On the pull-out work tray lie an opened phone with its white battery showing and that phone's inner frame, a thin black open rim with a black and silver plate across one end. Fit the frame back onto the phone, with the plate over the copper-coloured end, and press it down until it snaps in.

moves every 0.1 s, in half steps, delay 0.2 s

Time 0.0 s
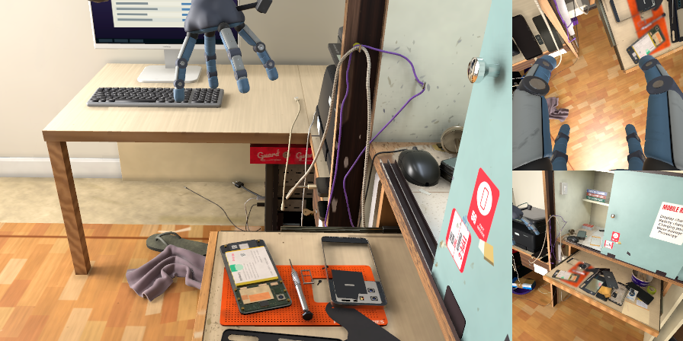C529 R488569454519596478408509461150t500414647i586500647m500586647r414500647e424532501

hold
B502502498
B506509492
B513518484
B519527475
B525535468
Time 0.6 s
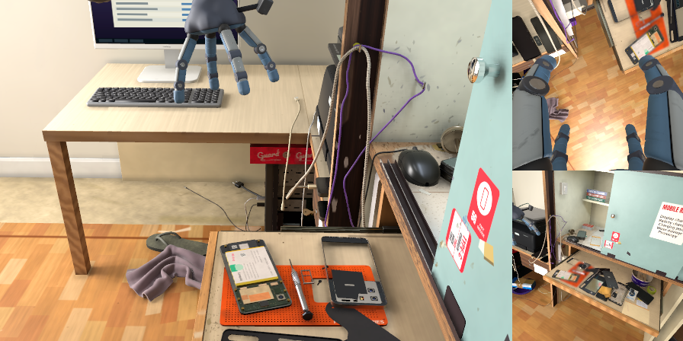C529 R490569450518596478407509463150t500414647i586500647m500586647r414500647e427532498

B531542462
B535547458
B538550454
B540552451
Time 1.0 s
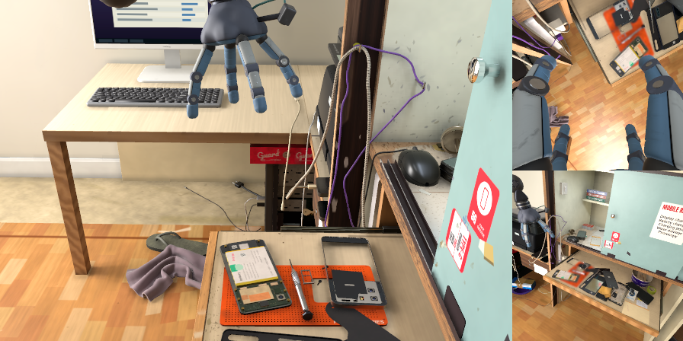C529 R499569427516596476404509474150t500414647i586500647m500586647r414500647e442532483

B541554450
B540553451
B538551453
B536547456
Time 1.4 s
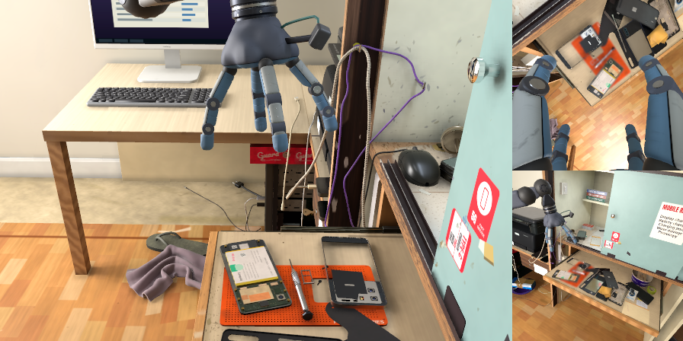C529 R507569396512596474401509488150t500414647i586500647m500586647r414500647e458532459

B532543460
B527536466
B521529473
B515521481
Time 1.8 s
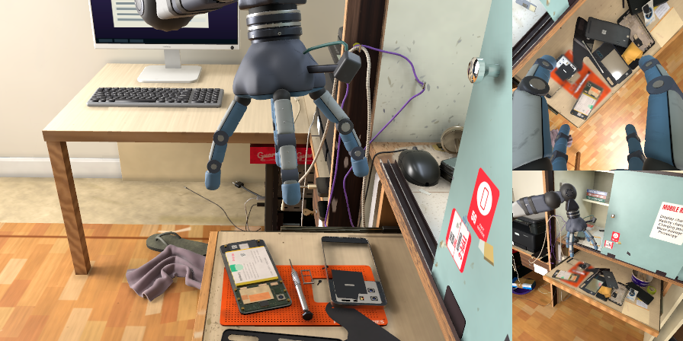C529 R510569369509596473400509500150t500414647i586500647m500586647r414500647e469532438

B508512489
hold
hold
hold
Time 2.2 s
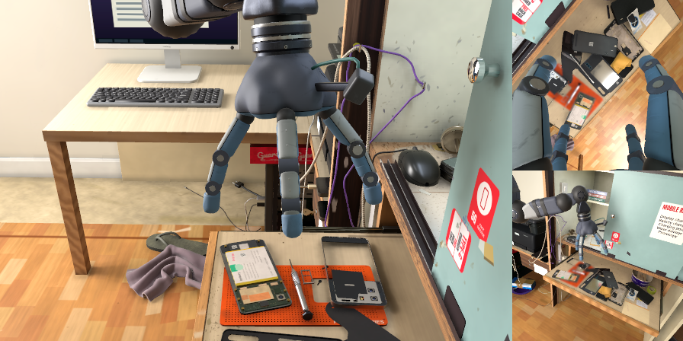C529 R510569361508596472400509504150t500414647i586500647m500586647r414500647e472532431

hold
hold
R500502507498492501500t500501500i499500500m500499500r501500500
R498506514496484501500t500504500i496500500m500496500r504500500
R496510522492476503500t500508500i492500500m500492500r508500500
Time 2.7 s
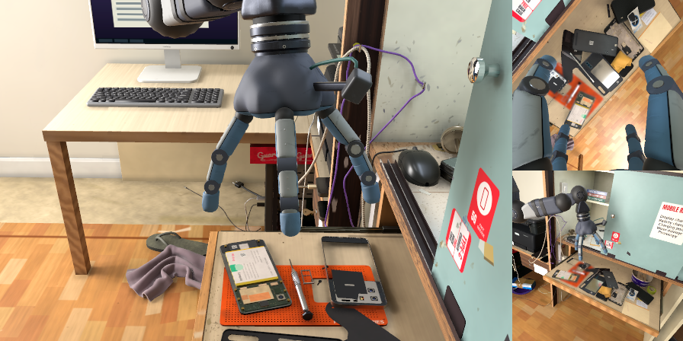C529 R510569362508596472400509503150t500414647i586500647m500586647r414500647e472533432

R497510527491472504500t500510500i490500500m500490500r510500500
R499510530491468504500t500510500i489500500m500489500r511500500
R498510531492464506500t500508500i490500500m500490500r510500500
R498508531490464507500t500506500i496500500m500496500r504500500
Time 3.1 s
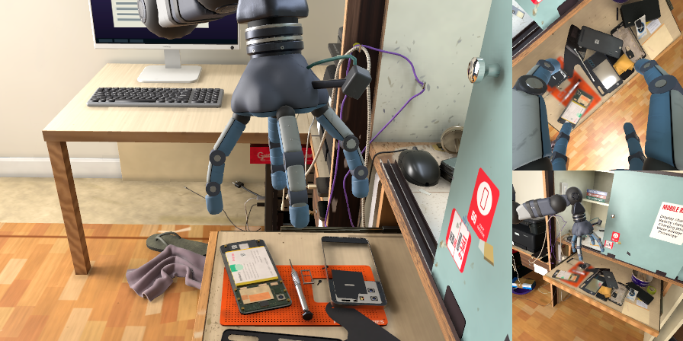C529 R509571366511594468401506484137t500423647i576500647m500576647r424500647e468535439

R500508527489464505500t500504500i496500500m500496500r504500500
R500508527492464506500t500501501i491500501m500491501r509500501
R503508528492466506500t500496500i500500499m500500499r500500499
R504508527490466507500t500499499i500500499m500500499r500500499
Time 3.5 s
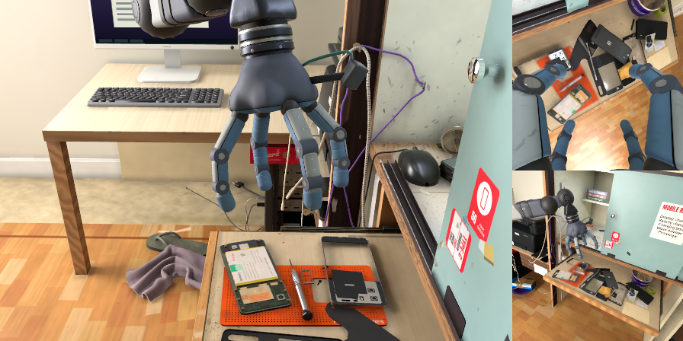C529 R509572372515593466408500461123t500431647i570500647m500570647r430500647e465536445

R503508525490464507500t500502500i498500500m500498500r502500500
R503510522490464507500t500514500i482500500m500482500r518500500
R505510524490466507500t500502500i501500500m500501500r499500500
R506510523490466507500
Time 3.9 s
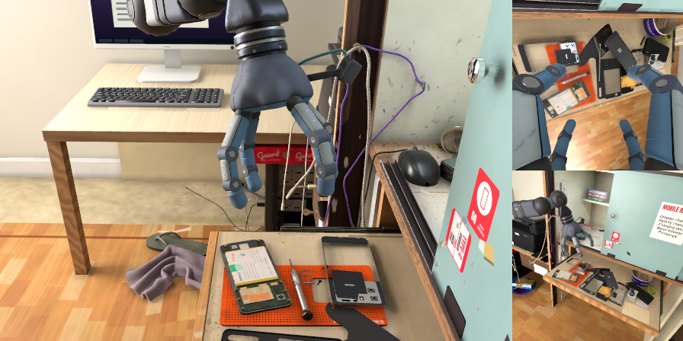C529 R510574378520591464423492436119t500431647i566500647m500566647r434500647e461536453

R506510523490464507500
R508512521490464507500
R510514520491466509500
R511514519491466509500
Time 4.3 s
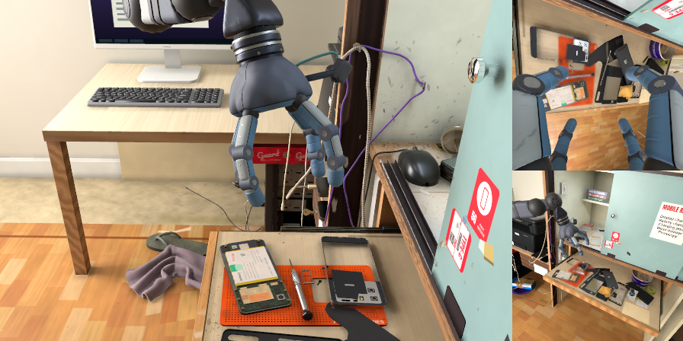C529 R511576383525589463443482419118t500432647i567500647m500567647r433500647e458536458

R511514519490464507500
R511518519490464507500
R512518516491466509500
R513518515491466509500
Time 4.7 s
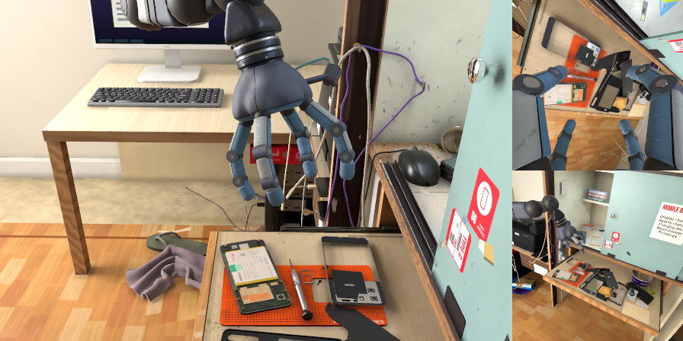C529 R513578386529589464464475410119t500432647i568500647m500568647r432500647e457536460

R514520517490466507500
R514522517492464506500
R515522514492464506500
R515522511490466507500
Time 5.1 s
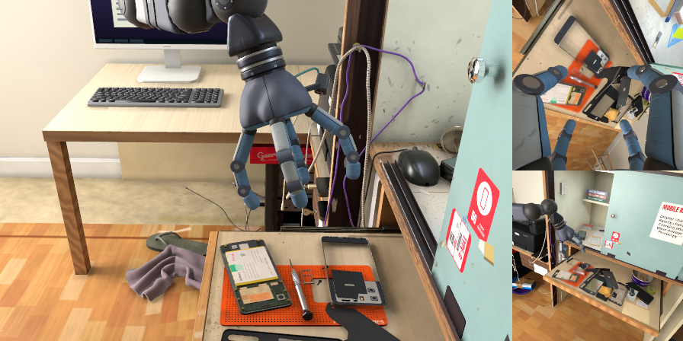C529 R517583391533588467494467406119t500432647i568500647m500568647r432500647e455536462

R518526514491464509500
R517528513493464507500
R517528510493464505500
R517530513493464505500
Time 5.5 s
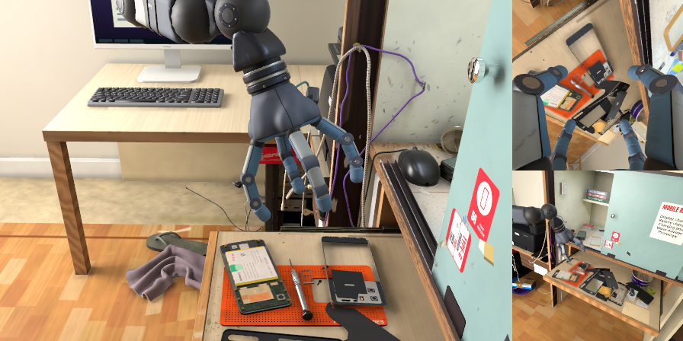C529 R520588393537588470521461410119t500432647i568500647m500568647r432500647e455536462

R518530512492464506500
R520530510492466506500
R520528510493468505500
R516524508495474503500
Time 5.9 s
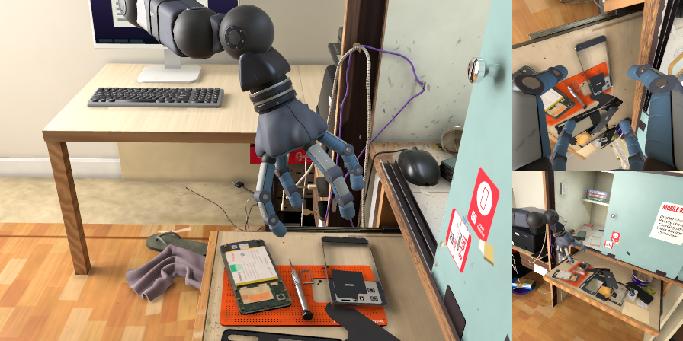C529 R524595396541588476545458422119t500432647i568500647m500568647r432500647e456536460

R511518505496480501500
R505512504498488501500
R501504502500496500500
hold
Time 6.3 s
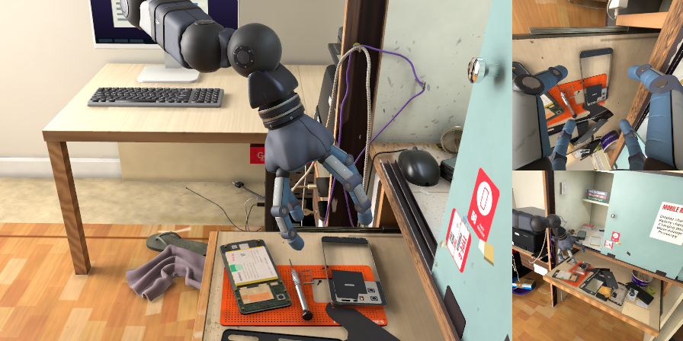C529 R527599398543588480559456433119t500432647i568500647m500568647r432500647e458536458

hold
hold
hold
R509508491503500508500t500498500i502500500m500502500r498500500
R518518484508500514500
